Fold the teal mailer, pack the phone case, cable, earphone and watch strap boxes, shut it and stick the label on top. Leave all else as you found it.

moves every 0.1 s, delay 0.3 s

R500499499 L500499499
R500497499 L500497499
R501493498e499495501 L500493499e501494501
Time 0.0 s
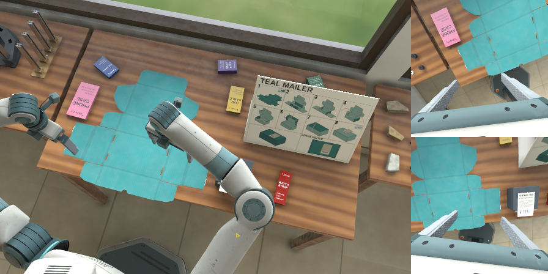C568 R472792355500600500587500451128e532737296 L374794363500600500587500452128e293745344

R501486498e500488501 L501486498e501487501
R501479498e500481501 L501479498e501479501
R500474498e499477501 L501473498e501475501
R500469499e498474501 L500468499e502473500
R500470499e498475501 L500470499e501474501
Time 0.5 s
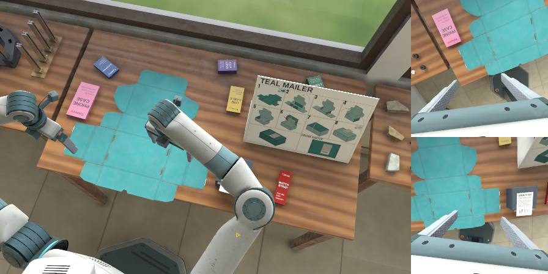C568 R472789355500600500587500451128e532735296 L374791363500600500587500452128e293743344

R500472499e499476501 L500473498e501475501
R500475498e499477501 L500475498e501475501
R500475498e499477501 L501475499e501475501
R500476498e499478501 L501476499e501476501
R501476499e499478501 L501475498e501477501
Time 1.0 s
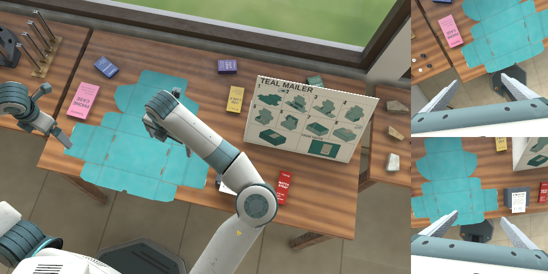C568 R472776355500600500587500451128e532723296 L373778363500600500587500452128e293732343

R501477499e499479501 L500476498e501478501
R500478499e500480502 L500477498e501478501
R500477498e500478502 L500477499e501477501
R500475498e499477501 L500475499e501475501
R501475498e499477501 L500475498e501476501
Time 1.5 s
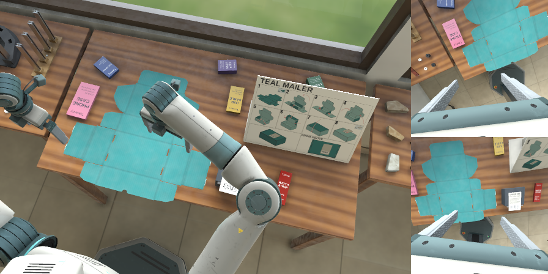C568 R472765355500600500587500451128e532712295 L374767363500600500587500452128e294721343

R501476498e499478501 L501475498e501476501
R500476499e499478502 L501476498e501477501
R500479499e500479502 L501479499e501477501
R500484499e500482502 L500484499e500481501
R501491498e501491502 L500491498
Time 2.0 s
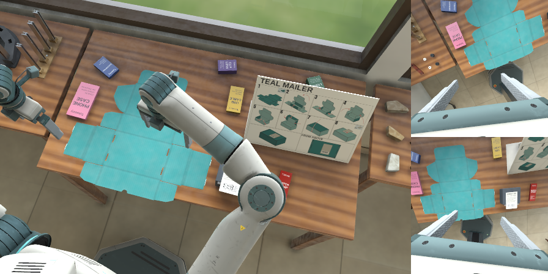C568 R472755355500600500587500451128e532701295 L373757363500600500587500452128e293710343

Re500497502
hold
hold
hold
R500498498
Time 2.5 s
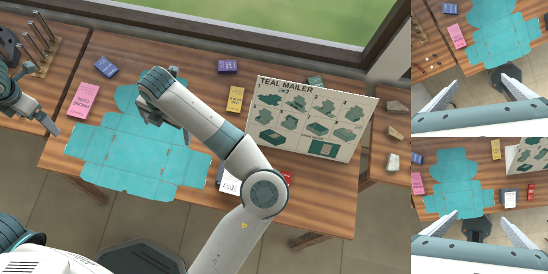C568 R472750355500600500587500451128e532694296 L374752363500600500587500451128e293703343

B500500508
B499500524
B499500541
B498500553
B498500558
B498500555
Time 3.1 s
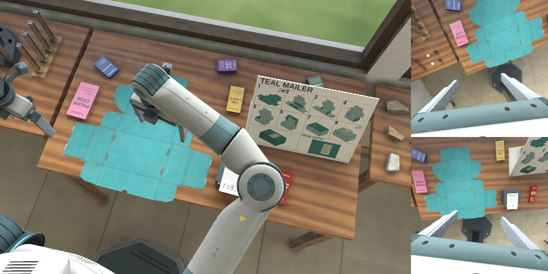C568 R466750358500600500590500456128e530694299 L367752361500600500590500456128e289703339

B499500545
L503498499 B499500529
hold
hold
hold
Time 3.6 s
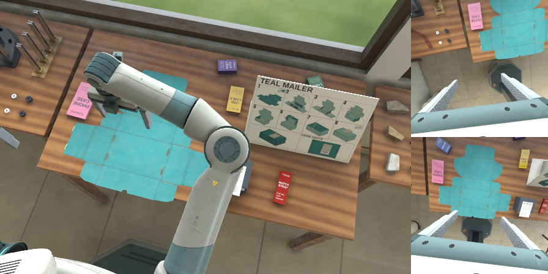C568 R441749364500600500596500473128e514694320 L343752349500600500596500473128e270703312

hold
hold
R509518504 L515517512
R519537509 L531534526500500499500
R528551514500500501500 L543547536
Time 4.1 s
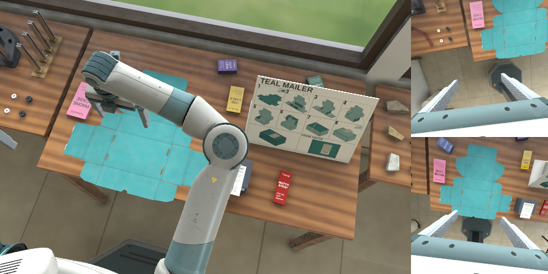C568 R439749365500600500597500475128e512694322 L341752348500600500597500475128e268703309

R529554515500500502493 L546549539500500499493e536488543
R527552514 L545549538e539491544
R524551512501500501496 L543549536501500498496e542497545
R524551512 L543549536e543503545
R525552512501500501496 L543549537501500498496e545508545
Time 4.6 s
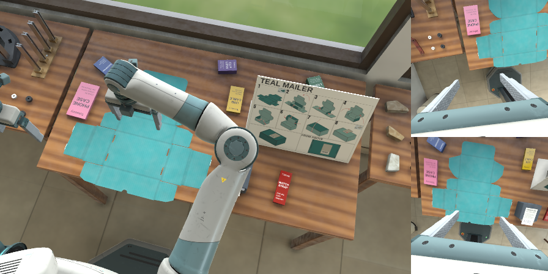C568 R447765370499600500597501474121e519705323 L354766360500600499597499475122e278699322

R526552513501500501500 L544549538501500498500e547513544
R526552514501500501496 L545549538501500498496e548520543
R526552514501500501500 L544549538e545533541
R526552513501500501496 L544549538501500498496
R525551513501500501500e507531498 L544549538
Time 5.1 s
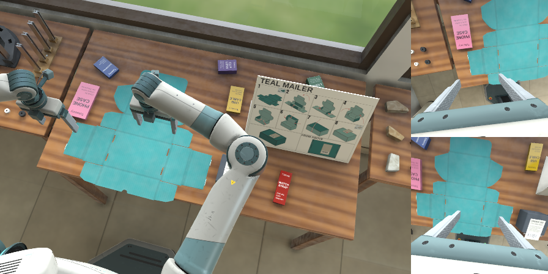C568 R459792377497600500597503475109e527720323 L375792379502600498597498475110e298699342

R524550512501500501496e506529498 L543549537501500498496
R521548510 L540548533
R517546508501500501495 L534548529502500498495
R511543505 L525547521
R507538503 L516544514e525531510
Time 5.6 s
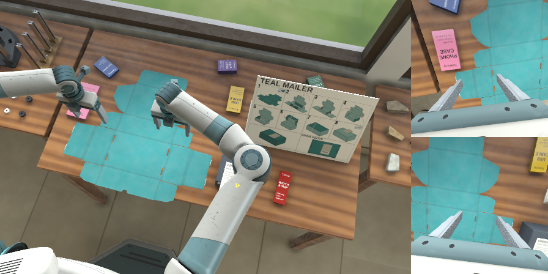C568 R471816384496600500597504475101e531734322 L395815397504600497597496475102e320714359

R503524501 L509529506
R501510500 L504513502
hold
hold
R500499499
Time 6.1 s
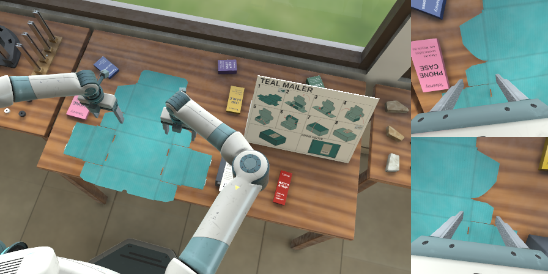C568 R475833386495600501597505475096e532746321 L404833404505600498597495475097e334727366

hold
hold
hold
R500498498 L500498498
hold
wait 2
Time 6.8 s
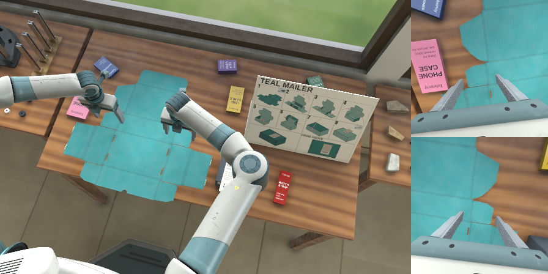C568 R475833386495600501597505475096e532746321 L404834405505600499597495475097e335728366

R500508500 L500507499
R500516500 L501515500
R499520500 L501520499499500500500
R499518499e495510501 L501517500
R499512499e495506502 L501511499500500500500
R499507499 L501506498
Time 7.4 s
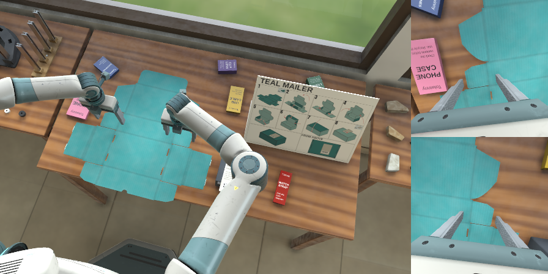C568 R475837386495600501597505475096e531748321 L404837404505600499597495475097e335729366

R497502500 L503502498
R495501500 L505501497
R493501501 L507501497
R492501501 L507501497
R493501501 L506501497
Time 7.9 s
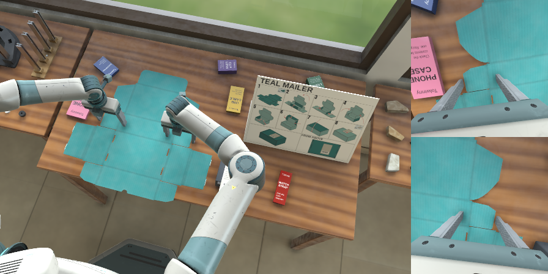C568 R474841386496600501597504475097e530750322 L404841404505600499597495475098e337733367

R493499500 L506500497
R492496501 L507497497
R491492501501499503500 L509492496499500497500
R489486501502499507507 L510486496498500493500
R488480501504500512500 L512480496497500488506e485499497
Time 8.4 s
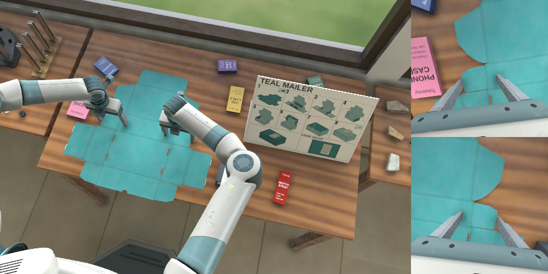C568 R473841387497600501597503474099e528750323 L406841404503600499597497475099e339733367

R486476501505500518500 L514476495496500482500
R484473502506500522500 L516472494495500479500
R480472503506499521500 L519472493495501479500
R476472504505499518500 L523473492495501482500
R470476505503499513500e501500499 L529477491496501487500
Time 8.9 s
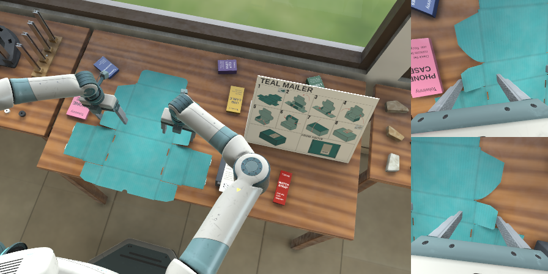C568 R472836387488599503596512474102e533749320 L406836404512599496596488476102e333731366

R467483506 L533483490
R467493506 L533493490
R470503505501500505490 L530503491499500495490e513507504
R474514505501500504484 L526514492499500495484e513510504
R477524504500500504467 L523524492499501496467
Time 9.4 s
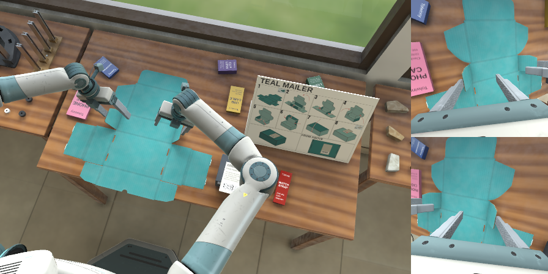C568 R464821389471595508592530476097e537747317 L415821402529595492592470476097e327730364

R483535502 L516534494
R486534502500500503475 L513534496499500497476
R489525500 L510524496500500498500
R490520499502500501490 L509520494500500499490
R493517499 L507516495
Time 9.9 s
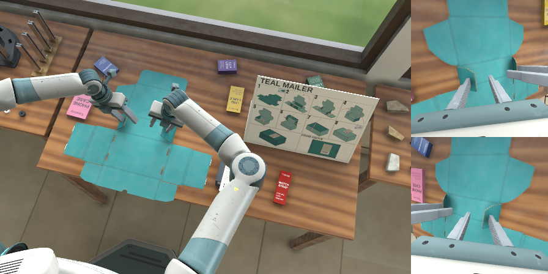C568 R454828392468594508591533476055e530751322 L424828399531595491592468476054e334733366

R495513500 L505513497
R498507500 L502507499
hold
hold
R501485494499500499500e502489501 L497485495501500500500e497489500
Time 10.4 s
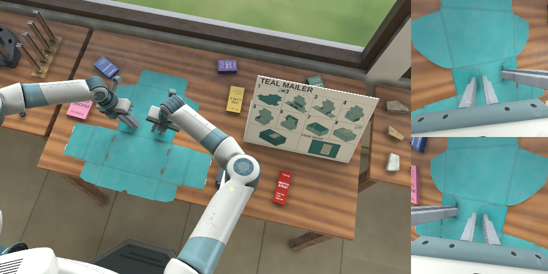C568 R450837392467594509591534477021e527757322 L428837398533594491591466476021e337739367

R502470487e508480499 L493469489501500501500e491476497
R504462475499500497500e516473495 L484462480501500503500
R506469461499500495509e519476492 L476469469501500505509
R509482447498500493500e521481489 L467482458502500507500
R511491438497500492523e524485485 L462490451502500509514
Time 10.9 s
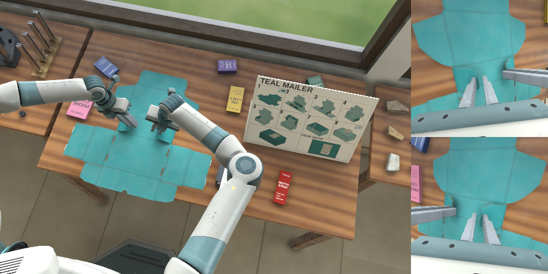C568 R451832390468594508591533476020e528754322 L427831396532594492591467476020e336735366

R512496432497500491500e521487486 L457496446501500510500
R513499429497500490516e520488486 L455498444501500510516
R513499429497500490500e515490488 L454499443502500510500e473490488
R512501430496500491516e511492490 L456500444502501510516e472502489
R511505437496500492500 L460505450501500509500
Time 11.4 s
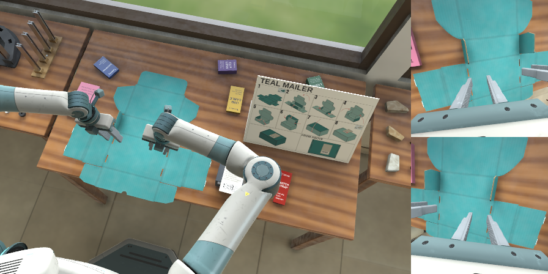C568 R455825365479598507595521475056e539744316 L411825376521598495595479476057e324722362

R510511447497500492521 L466511459501500508521
R507520461 L476520470500500506500
R505526474498499496500 L485525480500500504500e495528501
R503520487 L493520489500500502500e495527501
L496510495
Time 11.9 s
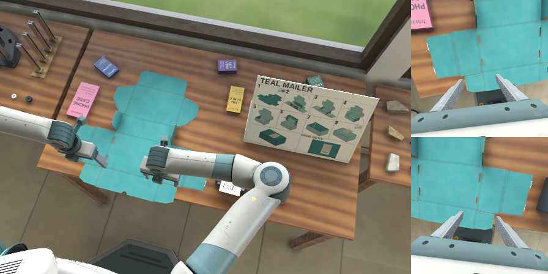C568 R460826338492600503596509475097e545741312 L394826355509600498596491475097e312721357

R500501498
hold
hold
hold
hold
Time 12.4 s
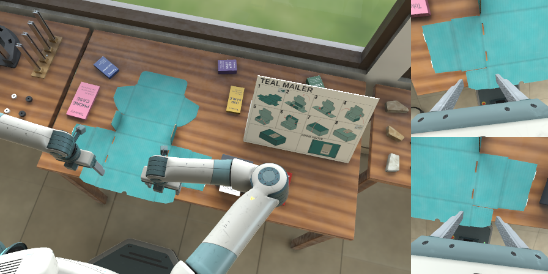C568 R461834332495600502597505475096e544746312 L389833350505600498597494475097e310729357

R499508497 L501508497
R498516495500501500500 L501516495
R498520495 L501520494500500501500
R499517497 L501517497
R500511499 L501512498
R499507499 L501507499
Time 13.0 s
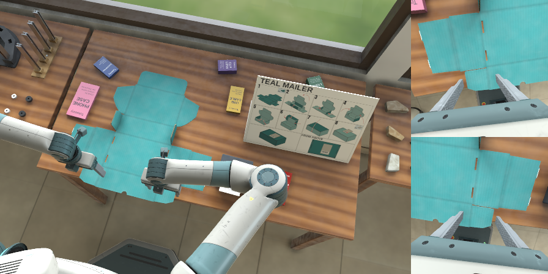C568 R461837331495600501597505475096e544748312 L390837349505600498597495475097e311731357

R497503499 L503503498
R494502500 L505502498
R493502501 L507501497
R491501501 L508501497
R492501501 L507501497
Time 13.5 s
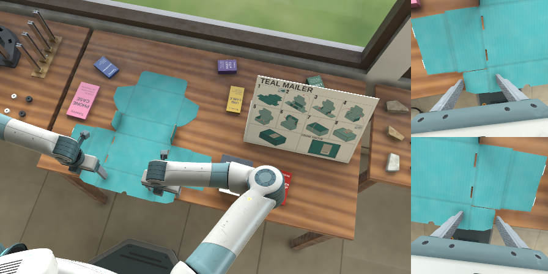C568 R460841331496600501597504474098e543751312 L390841349504600499597496475098e313734359

R492500501 L506500497
R492497501 L507497497
R490493501501500504500 L508493496499501497500
R489487502502500507500 L510486496498501493500
R488481502504500512500e518494486 L512481496497501488500e477493489
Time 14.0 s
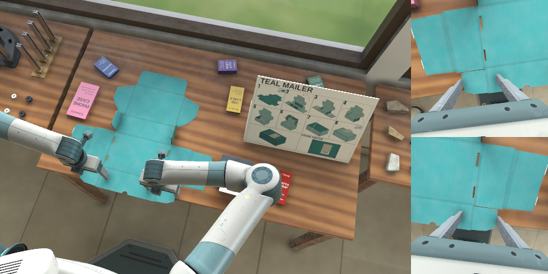C568 R459841331497600501597503474099e541752314 L392841349503600499597497475099e315735360

R487476502505500518500 L514476495496500482500e464494482
R484472503506500522500 L516473494495500478500
R481471504506500522500 L519472493494500478500
R477472505505500519500 L523472492495500481500
R471477507504499514504 L529477491496500486500
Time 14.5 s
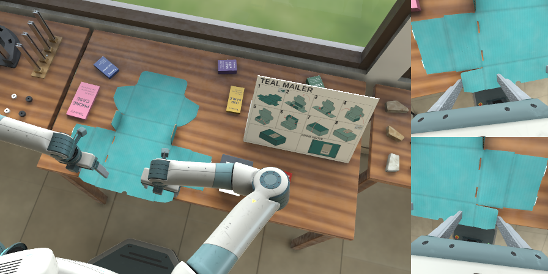C568 R458835331486599504596514474103e546749310 L392835349513599496596486475104e309732357

R467483508 L533483490497501490500
R467492508 L533492490
R469502508502500506490 L530502491498501493482e517506510
R473514507501500506483 L527514492
R475524506501499506460 L524524492498500494462
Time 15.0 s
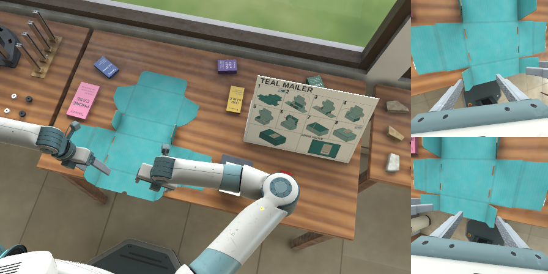C568 R450822333472596508592529475098e551746306 L401822346527596493593472476098e302728352

R482534504501500505477e491528503 L517534494498500496500
R486534503501500504474 L514533495499500497476
R490525501 L511524495
R491521499501500501490 L509520494501500498490
R493517499 L507517496
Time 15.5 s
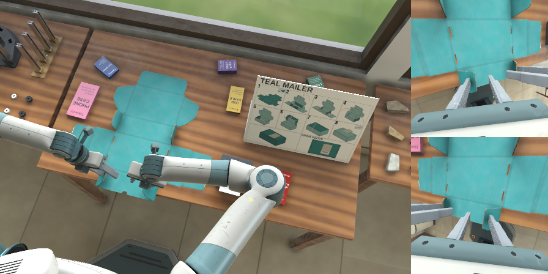C568 R439829337468594508591533475041e543751312 L411829344531595491592468477040e311732358

R495513500 L504513498500500499500
R498507501 L502507499
L501503499
hold
hold
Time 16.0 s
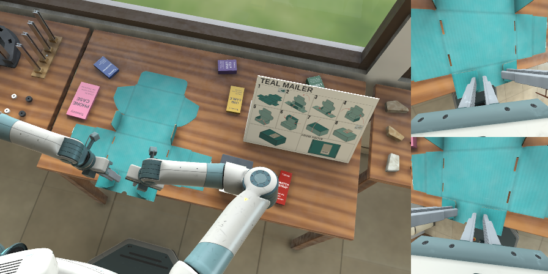C568 R436837337467594508591534476020e540758313 L414837343533594491591466476020e315740360

R503480501500500499500 L501489501500500501500
R508460503500500498500e504468504 L502476504500500502500e504479503
R518446506500500496500 L503469509501500504500e509471504
R528450508499500495503 L503472514502500506508
R540460511498500494500 L505480522503500509500
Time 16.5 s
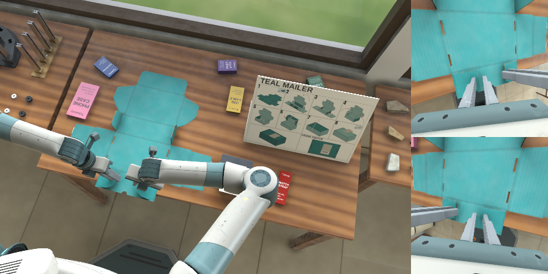C568 R437834337468594508591533475020e540758313 L414836343532594491591467476020e315740360

R550473514498500493510 L506488529503500512522
R559487515498499493500 L506496534504500515500
R564499515498500493515 L506502536504500516540
R567511514497500492500 L506507533504500514500e544492510
R568519513497500491519e520500479 L505511527503500511532e539498508
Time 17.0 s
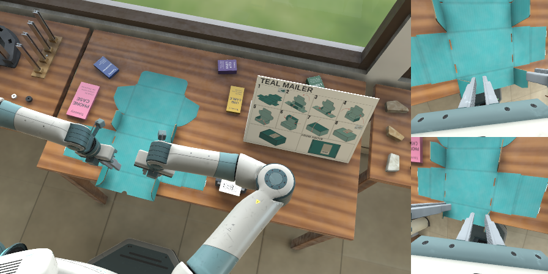C568 R450816342475597507593526475031e547740310 L416826351522597494594477476020e323728362

R563525512498500490500 L502517518503500508500
R554528511498500490531 L500520511502500505509
R539533507499500492500 L500516505
R525534504499500495500
R513525501500500497500 L500501500
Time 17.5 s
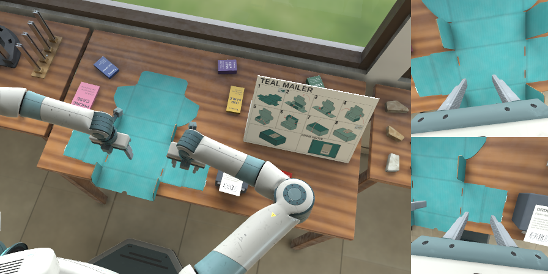C568 R483823349489599503596512475079e557738299 L418831365501600499597499475084e341725367

hold
L499499499
hold
hold
hold
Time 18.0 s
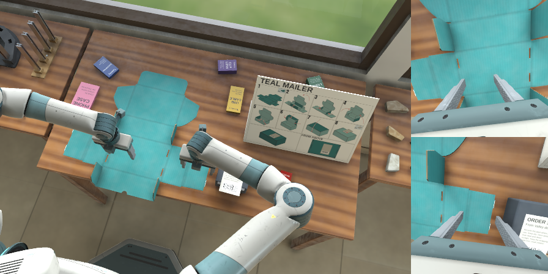C568 R492834351494600501597506475096e558743297 L418834367500600500597500475085e343728367

hold
R498507501 L499508500
R498515502e493508507 L499516501501500500500
R498519502500500499500e494508507 L499518501
R499516501 L499512501
R499511500 L499508499
R498506499 L499506499
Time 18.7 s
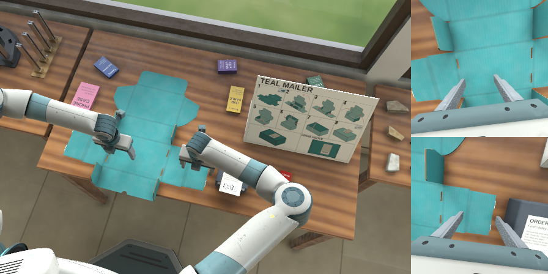C568 R492835351495600501597506475096e558745298 L418836367500600500597500475085e343729368

R497503499 L499507499
R495501500 L499508499
R493501501 L499511499
R492501501 L499513499
R493501501
